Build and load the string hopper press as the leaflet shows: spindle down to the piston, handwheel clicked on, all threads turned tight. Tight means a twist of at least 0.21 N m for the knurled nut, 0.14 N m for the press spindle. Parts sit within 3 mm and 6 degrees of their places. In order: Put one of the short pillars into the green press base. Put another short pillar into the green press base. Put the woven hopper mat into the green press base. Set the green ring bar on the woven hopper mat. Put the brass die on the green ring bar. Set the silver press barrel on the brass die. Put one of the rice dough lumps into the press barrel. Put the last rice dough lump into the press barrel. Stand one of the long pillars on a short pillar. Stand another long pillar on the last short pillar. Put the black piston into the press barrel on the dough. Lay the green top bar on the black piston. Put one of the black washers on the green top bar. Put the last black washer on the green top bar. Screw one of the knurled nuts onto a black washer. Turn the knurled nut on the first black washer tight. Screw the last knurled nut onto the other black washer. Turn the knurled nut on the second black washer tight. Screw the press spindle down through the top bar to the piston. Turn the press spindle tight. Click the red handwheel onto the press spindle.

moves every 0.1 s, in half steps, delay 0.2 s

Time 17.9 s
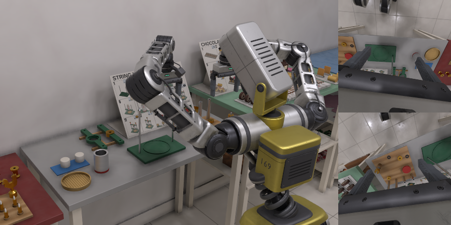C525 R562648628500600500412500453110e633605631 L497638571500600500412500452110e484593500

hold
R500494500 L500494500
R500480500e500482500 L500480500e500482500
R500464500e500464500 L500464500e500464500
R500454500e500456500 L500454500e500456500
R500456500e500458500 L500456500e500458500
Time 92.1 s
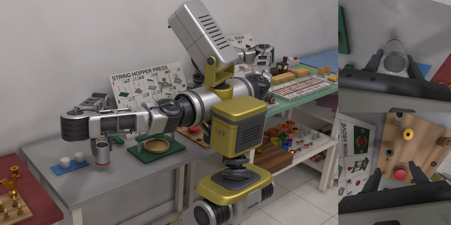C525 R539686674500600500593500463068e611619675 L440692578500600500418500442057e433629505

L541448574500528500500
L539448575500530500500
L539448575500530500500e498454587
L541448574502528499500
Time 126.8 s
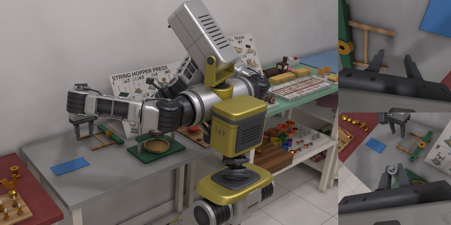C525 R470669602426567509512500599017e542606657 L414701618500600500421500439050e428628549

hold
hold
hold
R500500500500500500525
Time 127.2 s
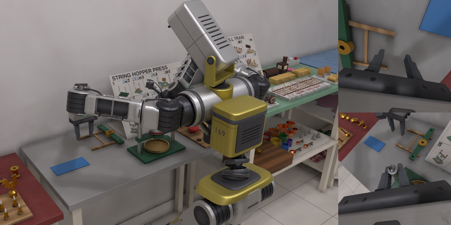C525 R470672602426567509512500599017e541608657 L414701618500600500421500439050e428628549

hold
hold
hold
hold
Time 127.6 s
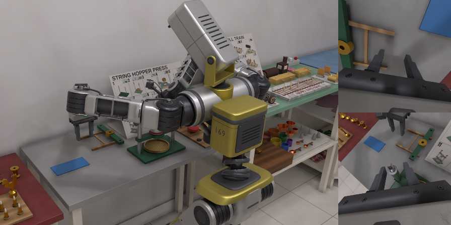C525 R470672602426567509512500599042e541608657 L414701618500600500421500439050e428628549

hold
R519480499 L516500518500500500533
R538460498 L533500536e507492534
R550452508 L550500553
R552454524500502500500e558464523 L559498561
R550466556500504500500e578476537 L564500565
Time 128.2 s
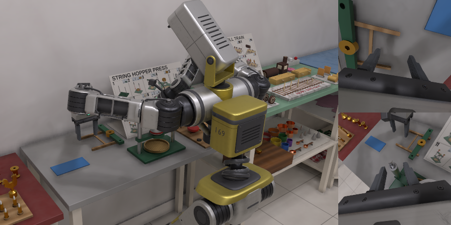C525 R474667602426567509512500599042e544605658 L417701622500600500421500439083e428628553

R547478582500504500500e600492551 L560500563
R546484595500504500500e615500551 L549500551
R546486595500506500500 L534500534
R547486594500506500500 L517500517500500500500
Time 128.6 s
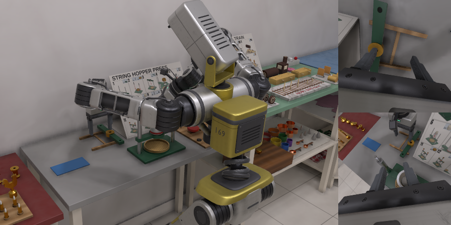C525 R486659616426567511515500599042e567600669 L431701637500600500421500439083e433628568

R546486595500506500500e626518521
R546484595e625518506
R546484595502504499500e619524498
R547484597500506500500e611530490
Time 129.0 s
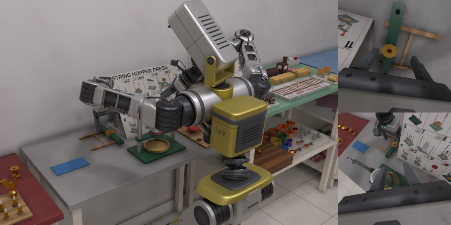C525 R495657634426566513518500598042e588603673 L435701640500600500421500439083e435628570

R544484596500506500500
R546484595500506500500
R546486595500506497500
R546486595500506497500
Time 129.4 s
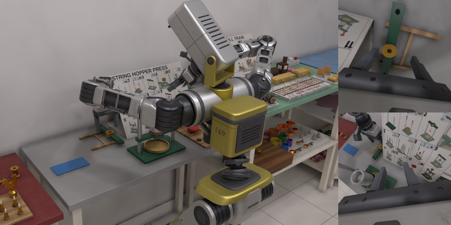C525 R505653655427566516522501598042e612609672 L435701640500600500421500439083e434628570

R546486595502504499500
R548488591501504502500
R550494584500506500500
R551506572502506499500
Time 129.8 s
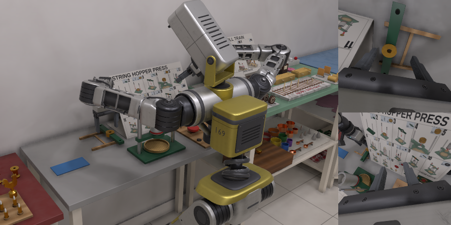C525 R515650675428567519525500597042e627617667 L435701640500600500421500439083e434628570

R555516559502506499500
R559528544500506500500
R561540530500506500500
R563554516
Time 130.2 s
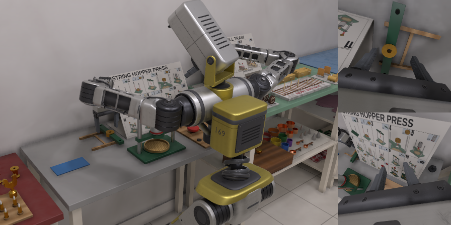C525 R527651691429567522529500596042e635624662 L435701640500600500421500439083e434628570

R567564504500504500500
R570572494500506500500
R571574489500506500500e546552433
R570576487500506500500e539554430
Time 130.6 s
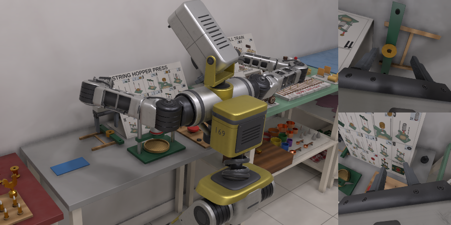C525 R541662695429567524533500595042e645633653 L435701640500600500421500439083e434628570

R564572486500504500500
R553560489499504498500
R539542492
R520522498
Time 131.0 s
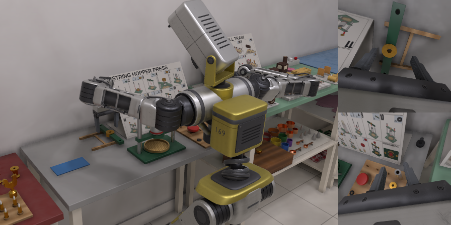C525 R557680692430566527537500593042e655645636 L435701640500600500421500439083e434628570

R507508500
hold
hold
R485512503
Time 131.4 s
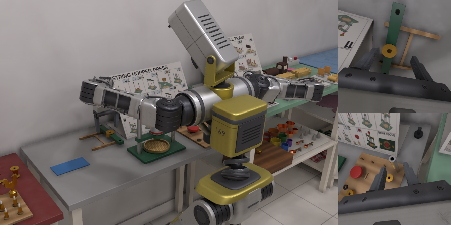C525 R561684692431567528537501593042e656645633 L435701640500600500421500439083e434628570

R469524508502500499500
R464530511e482468547
R467530512e479468547
R474524509e481476538
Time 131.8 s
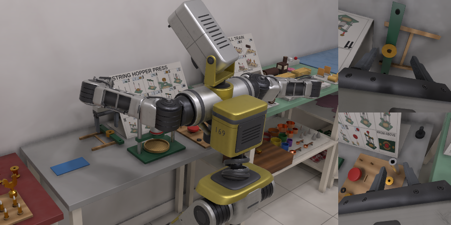C525 R557687693431567528537500593042e655643637 L435701640500600500421500439083e434628570

R483516507e484486526
R490508503e493490515
Re496496505
hold
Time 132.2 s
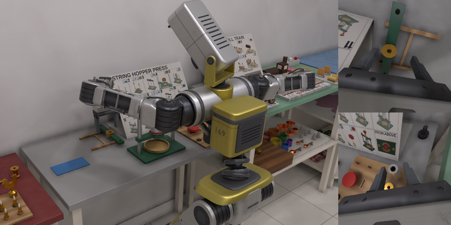C525 R552692695431567528537500593042e651638645 L435701640500600500421500439083e434628570

hold
R500502500500500500460
R500502500500500500460
R500500500500500500463
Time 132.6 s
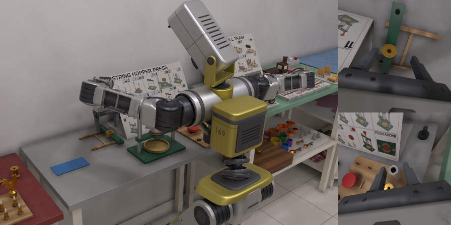C525 R551692695431567528537500593037e651637646 L435701640500600500421500439083e434628570

R502500499
hold
hold
hold
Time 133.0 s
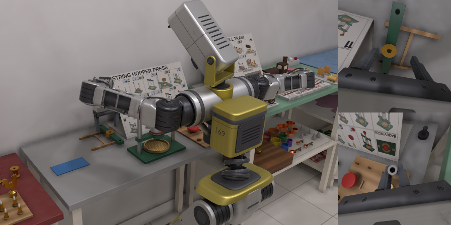C525 R551692695431567528538500593017e651637646 L435701640500600500421500439083e434628570

R500476500
R499450498
R493436493500494500500
R484434482500486500500
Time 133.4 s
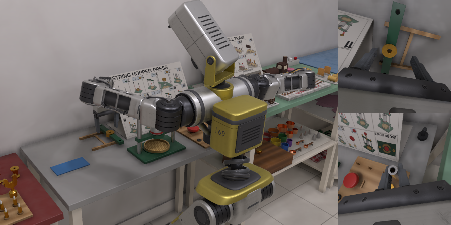C525 R551689695431567528538500593017e651638645 L435701640500600500421500439083e434628570

R468436459500472500500
R453436438501458502500
R446436428500450500500
R446434428500446500500
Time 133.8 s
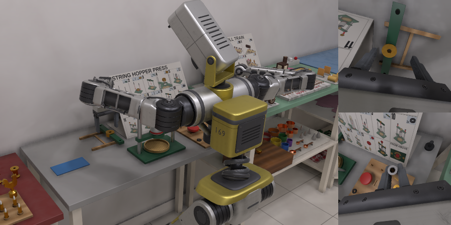C525 R545673686427567514518500598016e650637647 L435701640500600500421500439083e434628570

R448434427498446501500
R448434427498448501500
R449436426501448502500
R450436427501448502500e440450547
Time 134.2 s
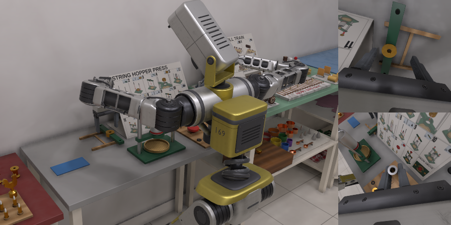C525 R535661672427567488484500599016e644632654 L435701640500600500421500439083e434628570

R453436428500448500500
R453436428500450500500
R454438429498450501500
R458440434498452501500
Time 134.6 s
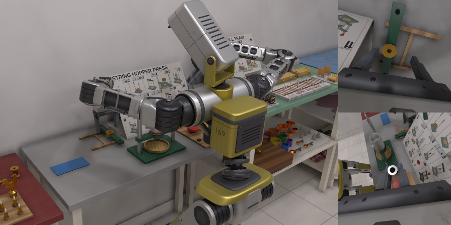C525 R525647656437567461447500585016e632622665 L435701640500600500421500439083e434628570

R466450446500462500500
R475464461500472500500
R486482480498486501500
R497494495498496501500
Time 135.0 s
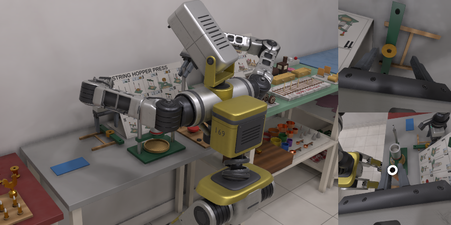C525 R516635643453567443423500564016e614613672 L435701640500600500421500439083e434628570

hold
hold
R490500483
R480500462e483482500
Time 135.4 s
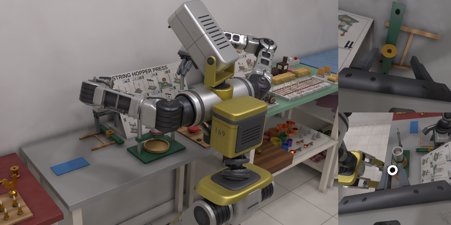C525 R515634642455567441420500560016e611612673 L435701640500600500421500439083e434628570

R475500451
R474500450
R474500450
R477502455
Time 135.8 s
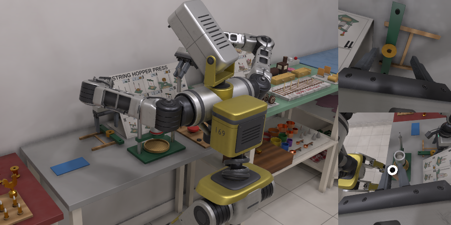C525 R511634634455567441420500560016e608609673 L435701640500600500421500439083e434628570

R486508470
R493512487
R498510497
hold
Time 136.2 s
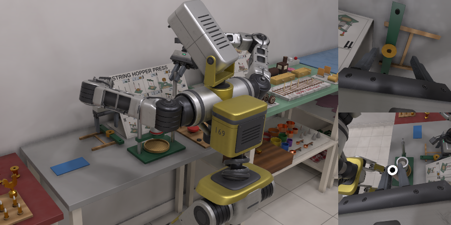C525 R507635626455567441420500560016e602606673 L435701640500600500421500439083e434628570

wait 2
R500502500
R500506500
R501510502
R501510502
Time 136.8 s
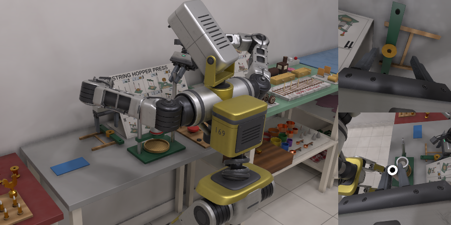C525 R507636625455567441420500560016e602607674 L435701640500600500421500439083e434628570

R500510500
R500510500
R500510500
R500510500
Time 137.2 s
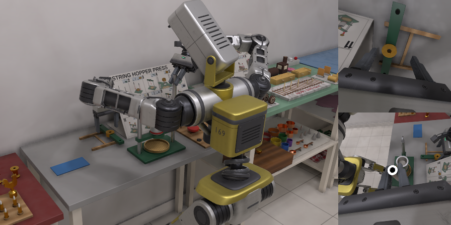C525 R507639626455567441420500561016e602608674 L435701640500600500421500439083e434628570

R500510500
R500510500e502498499
R500508500
hold
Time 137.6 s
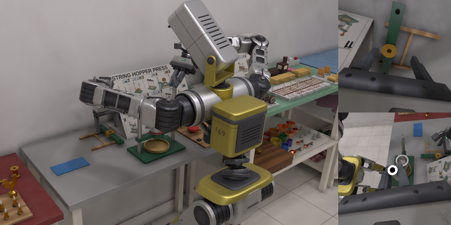C525 R507641626455567441420500561016e602608674 L435701640500600500421500439083e434628570

hold
hold
R502524499
R502548499
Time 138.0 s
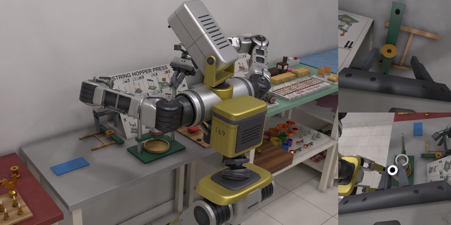C525 R507642626455567441420500561016e602608674 L435701640500600500421500439083e434628570

R500564500
R500570500
R501572502e493524507
R501570502e492522506
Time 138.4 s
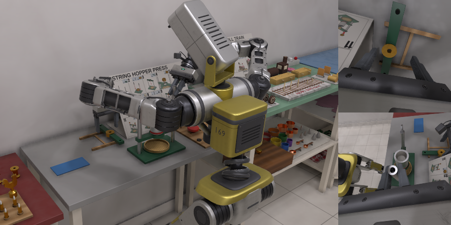C525 R507653626455567441420499560016e602612675 L435701640500600500421500439083e434628570

R502562499
R502552499
R503536500
R503524500
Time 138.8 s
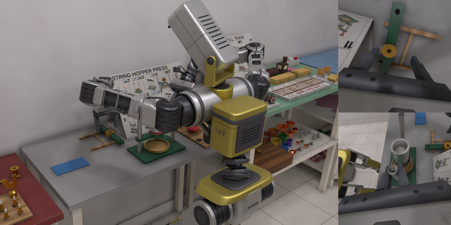C525 R507669626455567441420500561016e600618677 L435701640500600500421500439083e434628570

R503512500
hold
hold
R500500500
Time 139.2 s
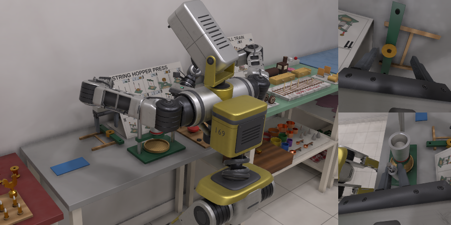C525 R507672626455567441420500561016e599620678 L435701640500600500421500439083e434628570

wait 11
R500500500500500500526
hold
hold
hold
hold
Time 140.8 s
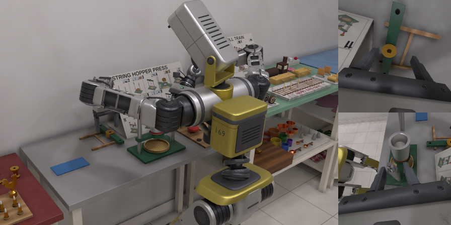C525 R507672626455567441420500560042e599620678 L435701640500600500421500439083e434628570

hold
R512480513
R524462530
R533458546500508497500
R537468555500518493500
R544494569500536486500
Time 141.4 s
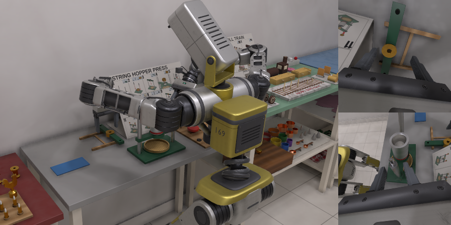C525 R510667630455567441421500561042e604620677 L435701640500600500421500439083e434628570

R549520583500554480500
R554532589499562478500
R554534589499564478500e570512464
R555534591501564477500e557514466
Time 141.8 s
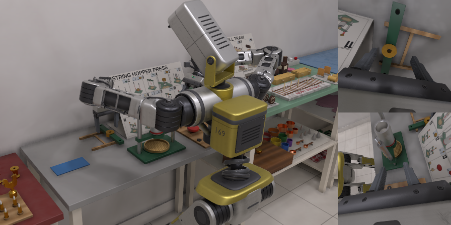C525 R520667646446573457444508583042e619620672 L435701640500600500421500439083e434628570

R557534590503564476500e550516470
R558534591501564477500
R558534591501564477500
R561536592500566476500
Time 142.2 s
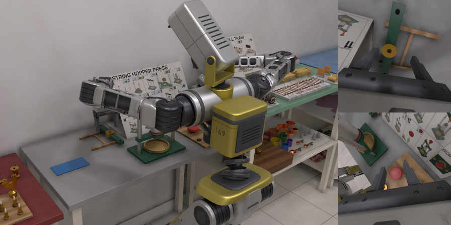C525 R534675668445583487497514599042e635625663 L435701640500600500421500439083e434628570

R562534591501566474500
R564534589501564474500
R563534588501562477500
R554534586502560479500
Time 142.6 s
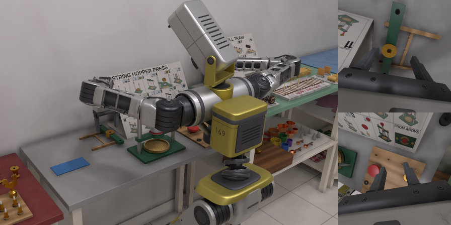C525 R547682688460591510546510588042e638628661 L435701640500600500421500439083e434628570

R542534583500552480500
R519536575500538486500e462494530
R494536568501522492500e453496534
R471538563502510496500e441490537
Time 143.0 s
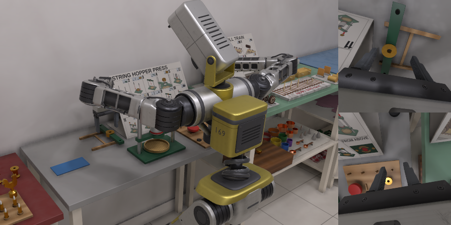C525 R556690705479595522576502565042e633626665 L435701640500600500421500439083e434628570

R458538562
R454534560
R453528558
R454520553
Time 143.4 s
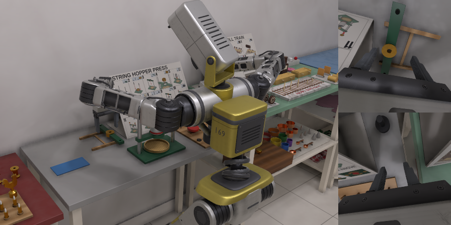C525 R550697717482596523579500561042e623625671 L435701640500600500421500439083e434628570

R457512550
R457506550
R459504549
R463504544
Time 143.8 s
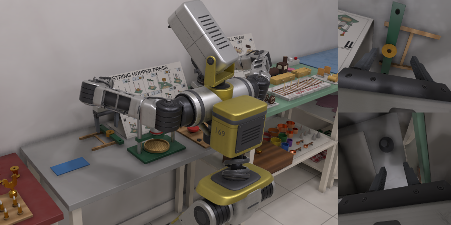C525 R540701730482596523579500561042e605627677 L435701640500600500421500439083e434628570

R470502537
R482500523
hold
hold
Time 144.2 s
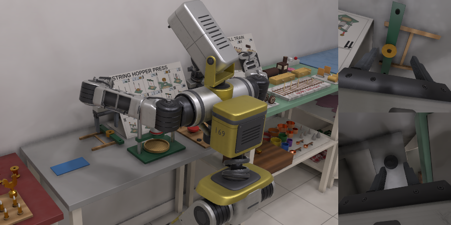C525 R534702738482596523579500561042e596629679 L435701640500600500421500439083e434628570

hold
R498502501500490500500
R496504501500480500500
R493506500500474500500
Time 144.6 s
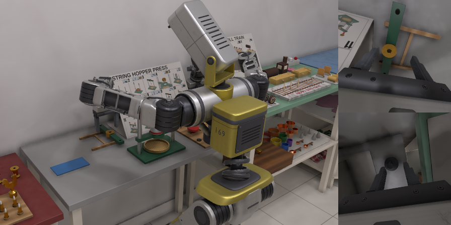C525 R533702738482596523578500562042e595629679 L435701640500600500421500439083e434628570

R490506500500470500500
R490508500500468500500
R493508500500466500500
R493506500500466500500
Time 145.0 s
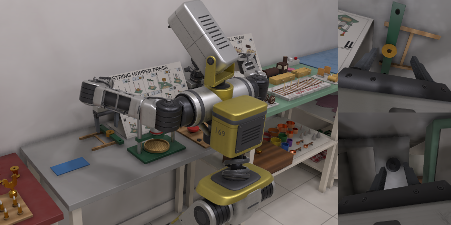C525 R531703738477596518562500579042e594632679 L435701640500600500421500439083e434628570

R492506499500468500500
R492506499500474500500
R494504499500482500500
R500502500500490500500
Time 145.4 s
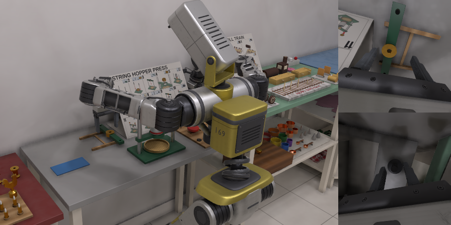C525 R530705738474596513544500590042e592634679 L435701640500600500421500439083e434628570

R500500500
hold
hold
R500500500500500500460
R500500500500500500460
